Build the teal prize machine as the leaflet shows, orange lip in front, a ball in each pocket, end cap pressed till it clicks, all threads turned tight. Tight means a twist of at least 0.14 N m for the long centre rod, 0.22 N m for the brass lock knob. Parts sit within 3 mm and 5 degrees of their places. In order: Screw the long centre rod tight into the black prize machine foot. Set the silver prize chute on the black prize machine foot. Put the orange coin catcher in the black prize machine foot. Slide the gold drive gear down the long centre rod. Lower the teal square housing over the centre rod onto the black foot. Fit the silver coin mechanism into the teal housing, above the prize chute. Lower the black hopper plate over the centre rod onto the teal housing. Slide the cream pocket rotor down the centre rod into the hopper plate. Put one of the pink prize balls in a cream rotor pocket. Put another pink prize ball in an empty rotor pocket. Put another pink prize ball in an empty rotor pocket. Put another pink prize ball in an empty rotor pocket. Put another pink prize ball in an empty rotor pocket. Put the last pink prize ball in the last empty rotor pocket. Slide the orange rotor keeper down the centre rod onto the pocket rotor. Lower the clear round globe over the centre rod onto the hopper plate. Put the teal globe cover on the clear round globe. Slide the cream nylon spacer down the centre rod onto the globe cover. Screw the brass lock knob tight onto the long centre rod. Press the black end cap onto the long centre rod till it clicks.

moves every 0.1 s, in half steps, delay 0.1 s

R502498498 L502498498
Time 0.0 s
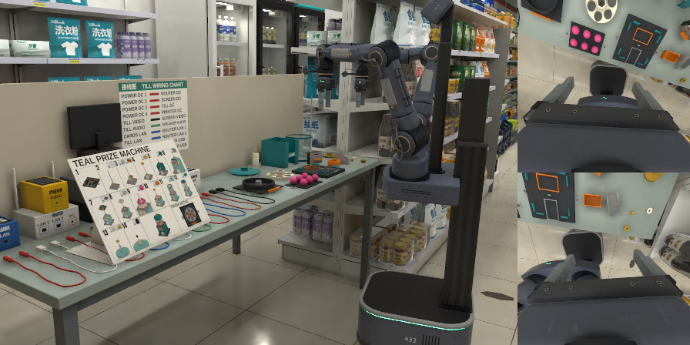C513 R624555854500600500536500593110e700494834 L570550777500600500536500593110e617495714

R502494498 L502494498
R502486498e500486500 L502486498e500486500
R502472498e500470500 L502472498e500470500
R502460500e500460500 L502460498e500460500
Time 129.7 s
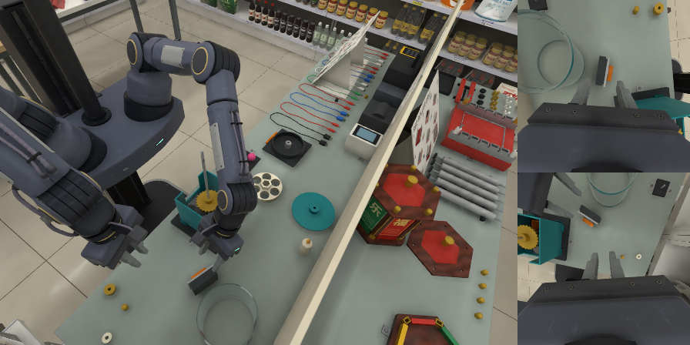C553 R444657301521598495474500403020e381548335 L478688312468591474436500577048e481600397

R485496456 L496544496498506500500
R492498480 L500522504
L500506504
hold
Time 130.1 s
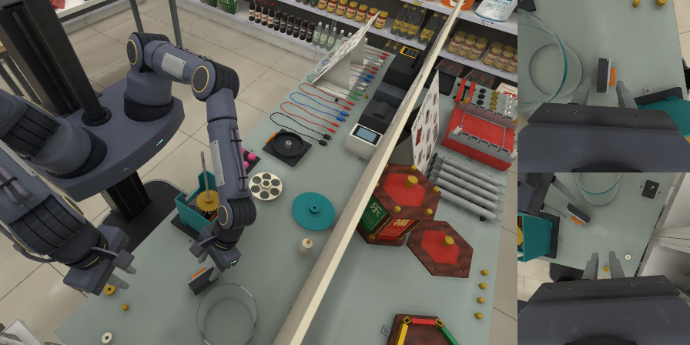C553 R442657294520598495477500403020e381549332 L478694311467591474438500579048e481605395

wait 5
R500498504
R502498506
R502498506 L500498504
hold
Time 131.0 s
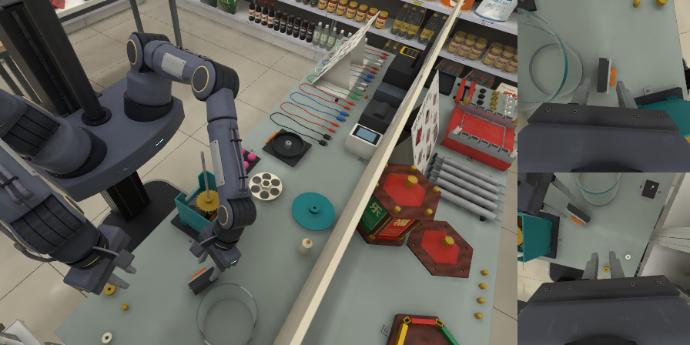C553 R442657295520598495476500403020e381549333 L478694311467591474438500578048e481605395

hold
hold
L500514504500502502500
L500532504
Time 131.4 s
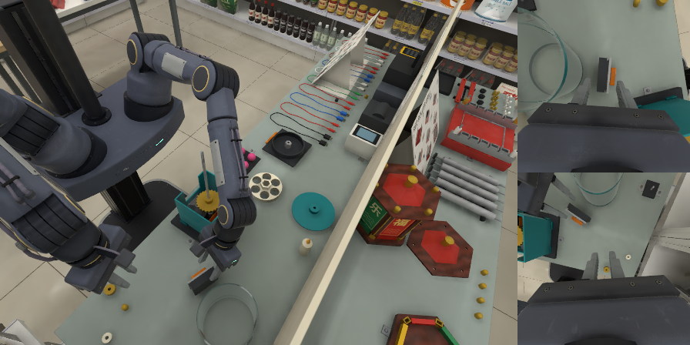C553 R442657295520598495476500403020e381549333 L478695312467591474438500579048e481606395

L500544504
L500546502
L500538502
L500526502
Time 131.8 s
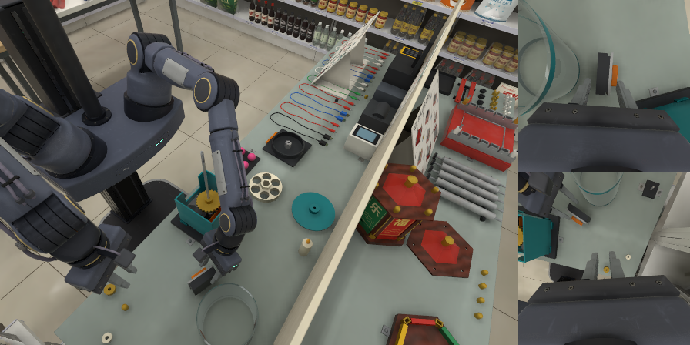C553 R442657295520598495476500403020e381549333 L478704312466591474439499579048e481613393

L498512504
hold
hold
L500498502498500500460
L500498502498500500460
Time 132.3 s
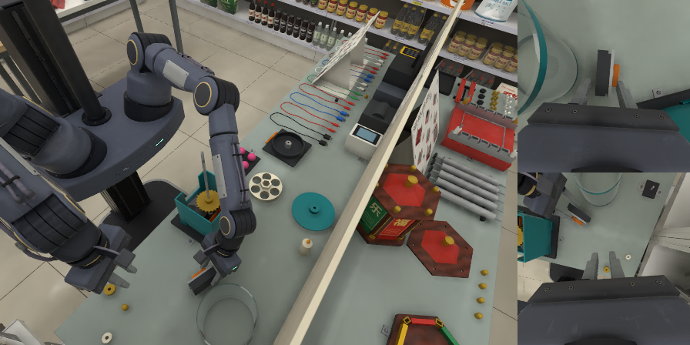C553 R442657295520598495476500403020e381549333 L478706312466591474439500579048e481614393

L500498502500500500460
hold
L498498502500500500465
hold
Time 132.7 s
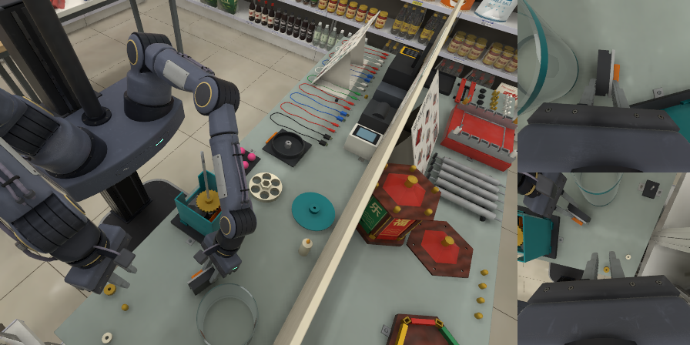C553 R442657295520598495476500403020e381549333 L478706312466590474439500579028e481614393

hold
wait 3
L500476504
L500450504
L500418500500498500500
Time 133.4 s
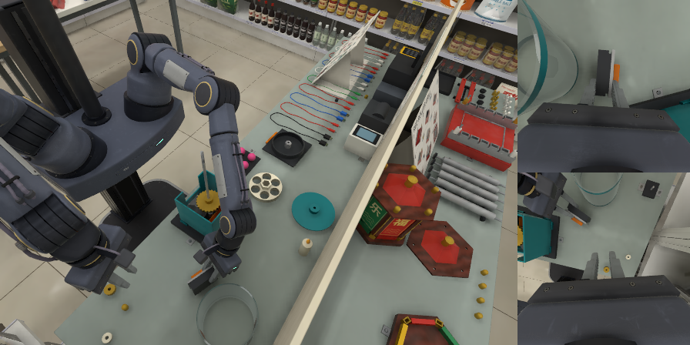C553 R442657295520598495476500403020e381549333 L478703312466591474439500579028e481610394

L498404502500494500500
L500390502498492500500
L500388504500494500500
L500386504500494500500
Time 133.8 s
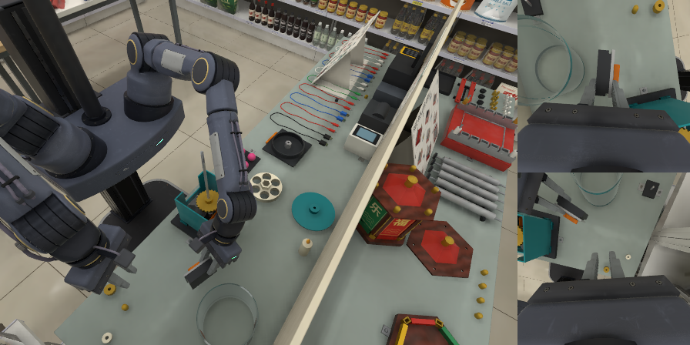C553 R442657295520598495476500403020e381549333 L478682312468591472435500576028e480595398

L498388504500492502500
L492384508500492502500
L488388512500492500500
L475394523500492500500
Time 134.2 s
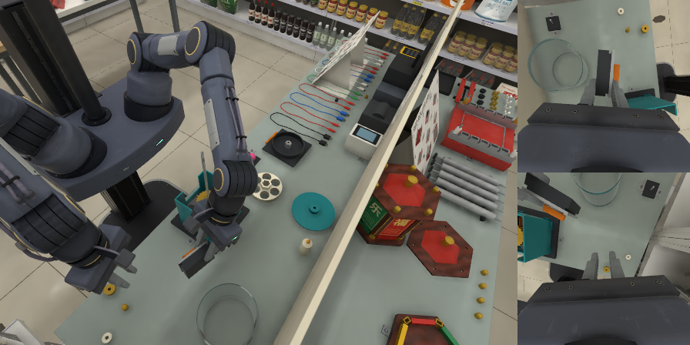C553 R442657295520598495476500403020e381549333 L477658312469591471431500572028e477582404

L463400535498492500500
L449424551498494500500
L433442565500494500500
L428464577502494502500
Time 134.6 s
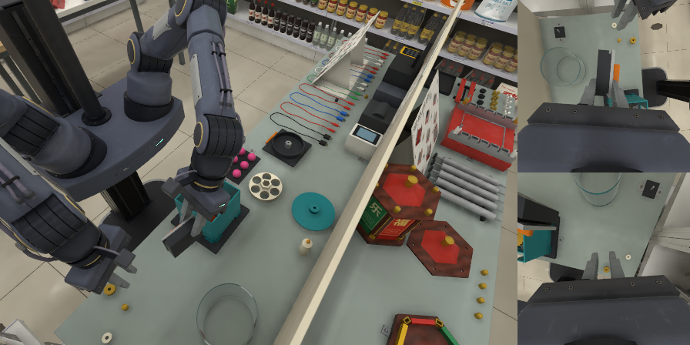C553 R442657295520598495476500403020e381549333 L468640321472591469427501569028e471565416

L432476585500492502500
L448482595500492500500
L466482603500494500500
L492484610500494502500
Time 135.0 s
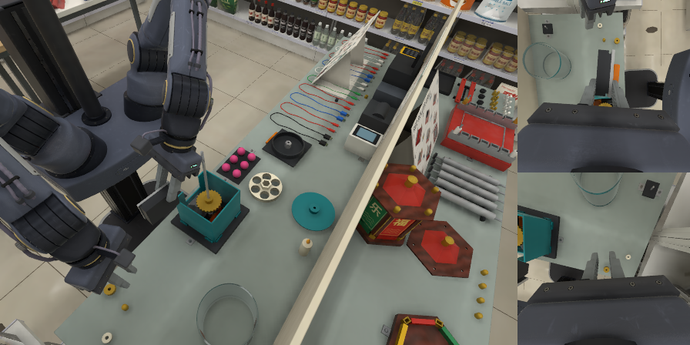C553 R442657295520598495476500403020e381549333 L455635339474591467423501564028e465553435

L514486610500492502500
L528488607502492500500
L536496601502494500500
L534516591500494500500
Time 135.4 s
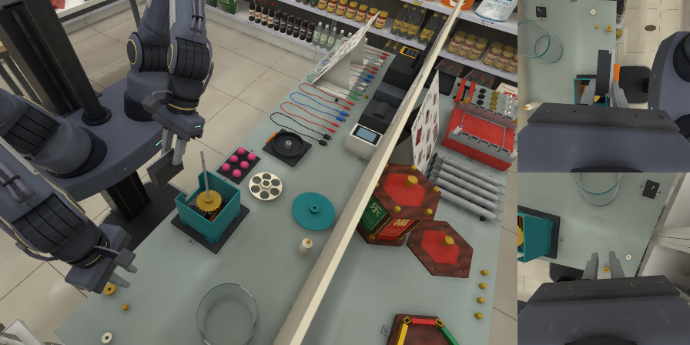C553 R442657295520598495476500403020e381549333 L458633362475591466420500560028e461547455

L529540571500494500500
L519568544500494500500
L510588520500494500500
L502586506
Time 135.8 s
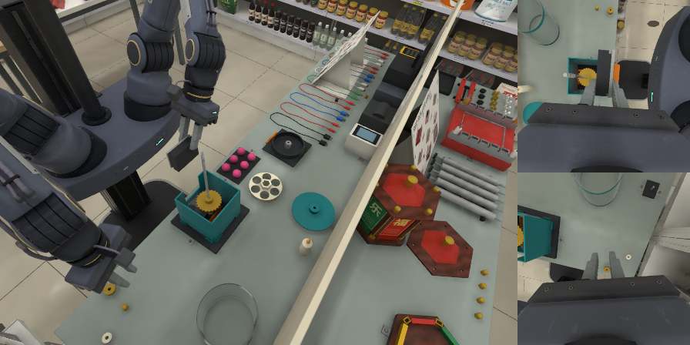C553 R442657295520598495476500403020e381549333 L464644375477591465417500556028e463549458

L498572502500498500500
L498562504
L498552504
L500544502
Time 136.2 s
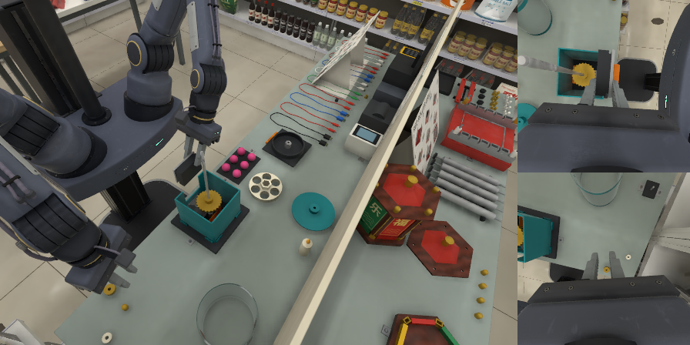C553 R442657295520598495476500403020e381549333 L464660375477591465416500554028e470553451

L500536502
L500518502
L498504502
hold
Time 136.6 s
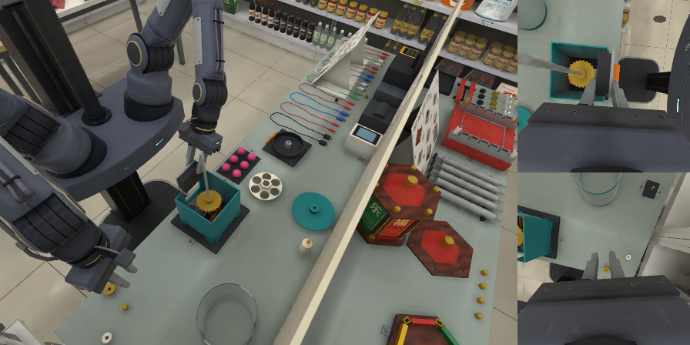C553 R442657295520598495476500403020e381549333 L464667375477591465416500554028e473555448

hold
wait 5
L498498500
hold
hold
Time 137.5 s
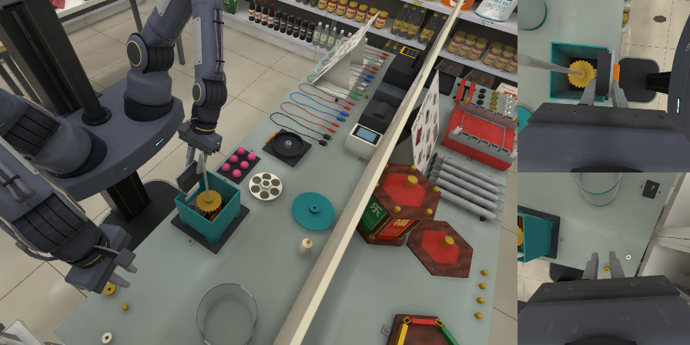C553 R442657295520598495476500403020e381549333 L464667375477591465416500554028e473555448

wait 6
L500502504
L502506504498500502500
L502512502
L500514502
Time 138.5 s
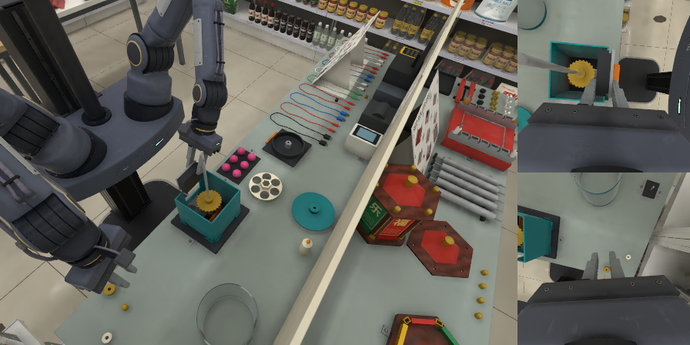C553 R442657295520598495476500403020e381549333 L464668375476590464416500554028e475556448

L498516502
L498514502
L498508502
hold
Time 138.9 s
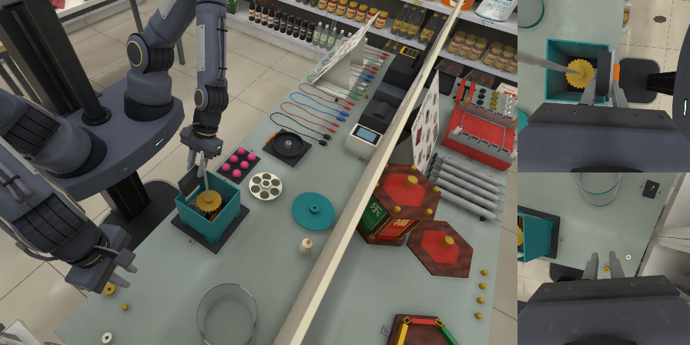C553 R442657295520598495476500403020e381549333 L464672375476590464416500554028e477558446

hold
hold
L500520502
L500540502
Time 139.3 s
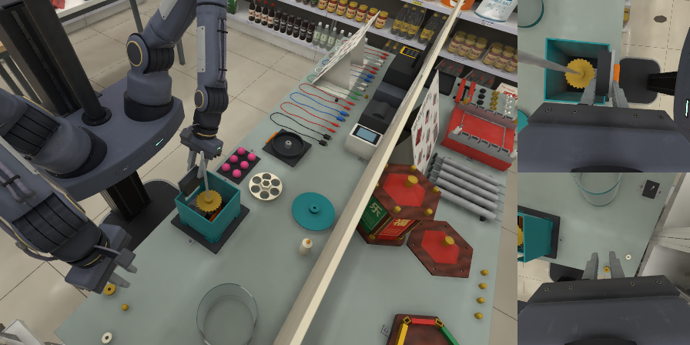C553 R442657295520598495476500403020e381549333 L464674375477590464416500554028e478559445

L500546502
L498540502
L498532502
L498522502
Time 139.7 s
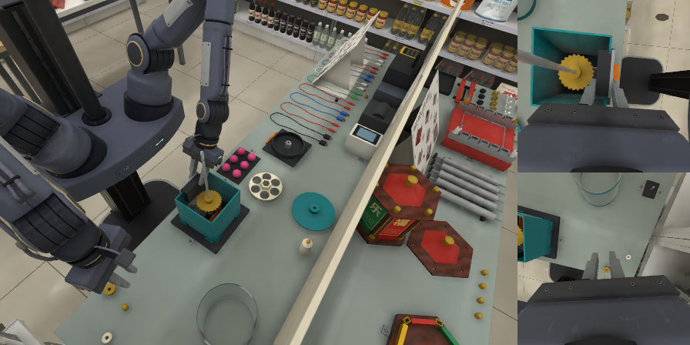C553 R442657295520598495476500403020e381549333 L464683375476590464416500554028e483565439

L500512502
hold
hold
L498500502500500500512
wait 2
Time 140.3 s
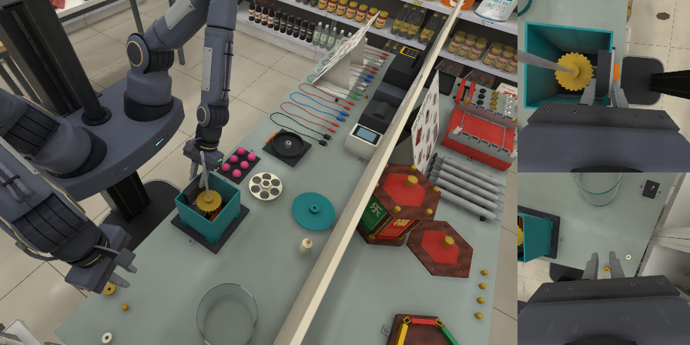C553 R442657295520598495476500403020e381549333 L464685375476590464416500554028e484566438

hold
hold
hold
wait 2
L504480508
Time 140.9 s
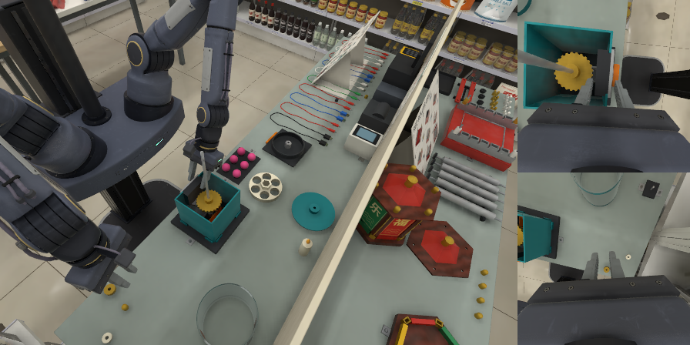C553 R442657295520598495476500403020e381549333 L464685375476590464416500555040e484566438

L510458516500500500506
L513446524498500500500
L517448526e475470555
L535464537498502502500
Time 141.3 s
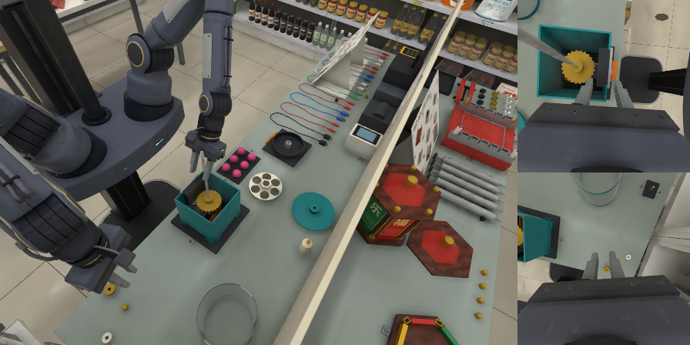C553 R442657295520598495476500403020e381549333 L467675380476590463416500554040e479560449

L553482549498502502500
L569498559496500502500
L575506564496500502500
L577512566496502502500
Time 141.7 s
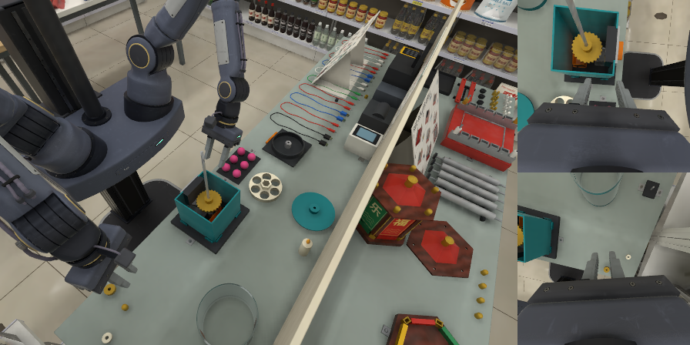C553 R442657295520598495476500403020e381549333 L481674392475589461417500555046e481562463

L579514568496502502500
L579516568496502502500
L577516566496500502500
L577516566498500502500
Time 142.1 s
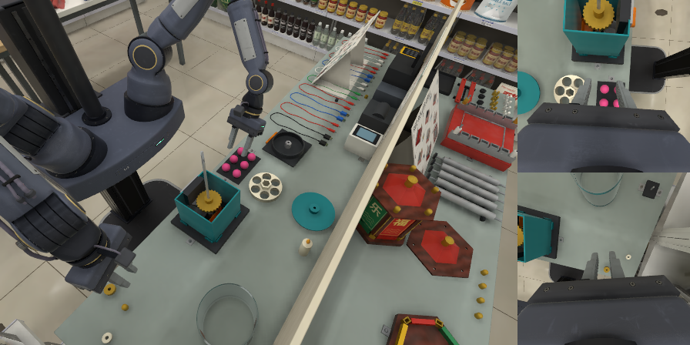C553 R442657295520598495476500403020e381549333 L498677406473587459417501556046e485568474

L577516566498502502500
L577518566496502502500
L579520566496500502500
L579520566496500502500
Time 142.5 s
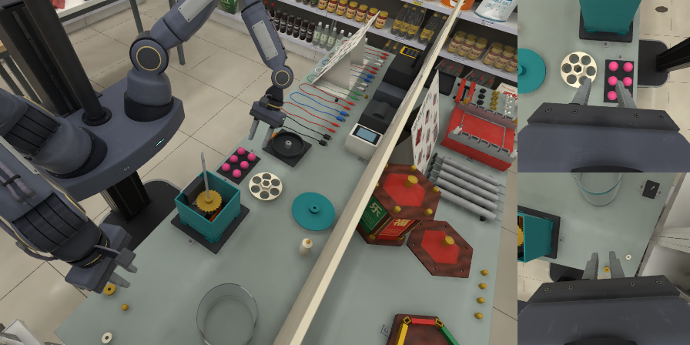C553 R442657295520598495476500403020e381549333 L515681420471585457418501557046e489576481

L579520566496502502500
L575520564498502502500
L577522564498500502500
L577524564496500502500
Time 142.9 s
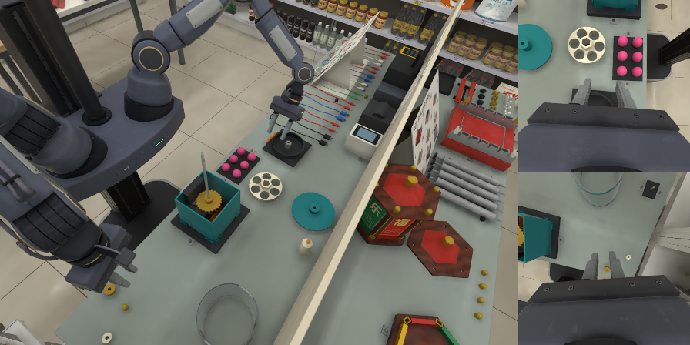C553 R442657295520598495476500403020e381549333 L532686434468584455418500558046e495588485

L569528559496500502500
L549536543
L531544527498500500500
L514544512
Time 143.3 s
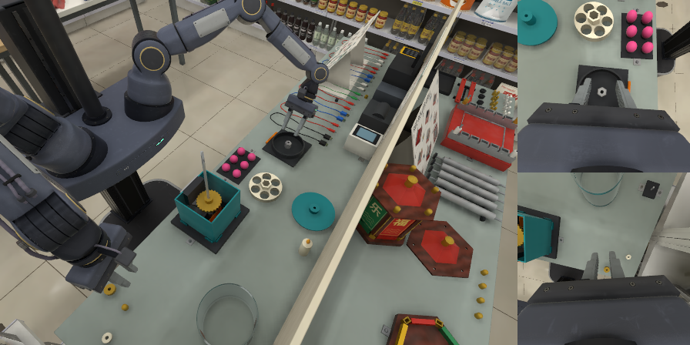C553 R442657295520598495476500403020e381549333 L544694444467582453418500558046e500602486

L502536504500500500500
L498520500
L498506498
hold
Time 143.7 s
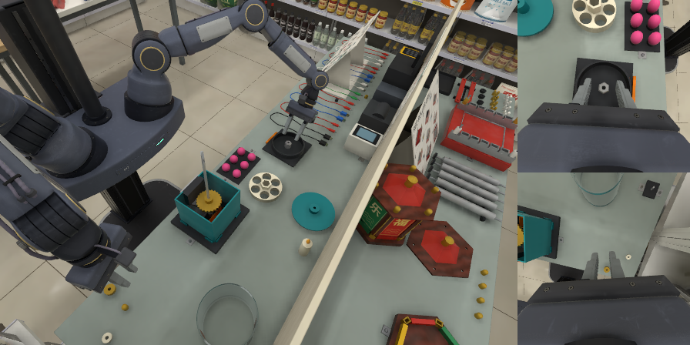C553 R442657295520598495476500403020e381549333 L545699445467582453419500558046e501606486

hold
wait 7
L498514504500502500500
L498532510
L498544508500502500500
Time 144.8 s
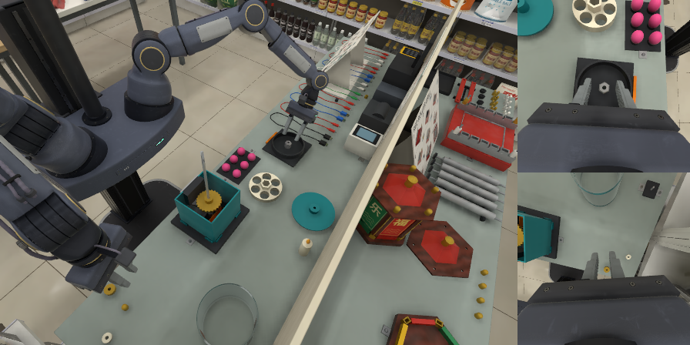C553 R442657295520598495476500403020e381549333 L545701445467582453419500559046e502609486

L498546504
L496540500
L498530500
L498514500
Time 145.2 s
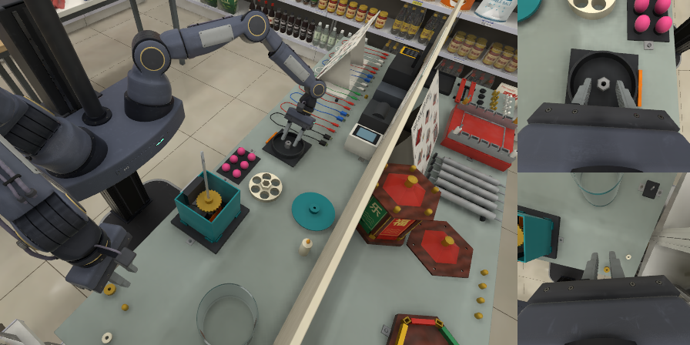C553 R442657295520598495476500403020e381549333 L545710446466582453419500559046e503615485

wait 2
L498498500500500500460
L498498500500500500460
L498498500500500500460
hold
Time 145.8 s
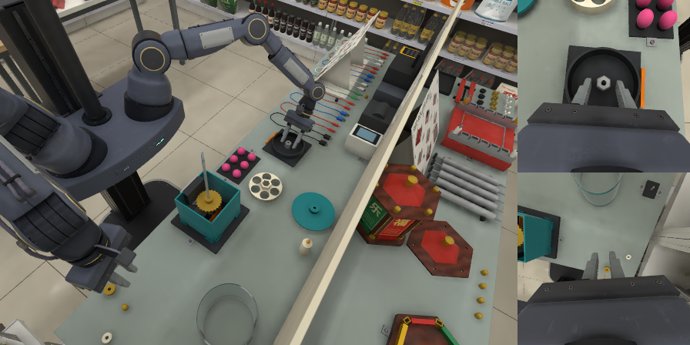C553 R442657295520598495476500403020e381549333 L545712446466582453419500559046e503616485

hold
L498498498500500500469
hold
hold
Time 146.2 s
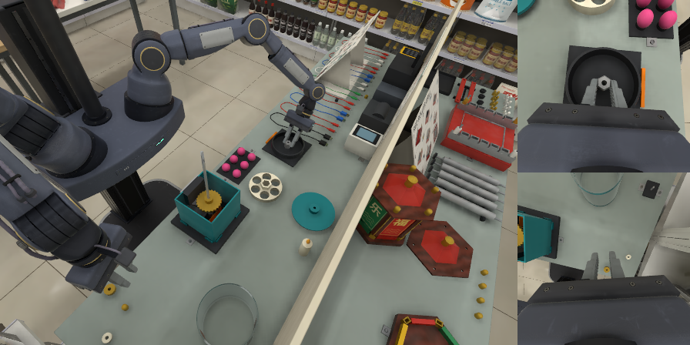C553 R442657295520598495476500403020e381549333 L545712446466582453419500559024e503616485

L498498500
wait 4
L498476500
L498452498
L492430490
L480422482
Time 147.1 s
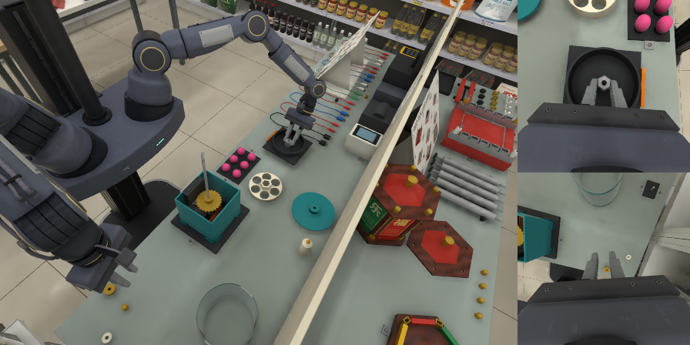C553 R442657295520598495476500403020e381549333 L545706446466582454419500559024e502609486

L467418465
L455418451500498500500e476414489
L451420443
L447418439
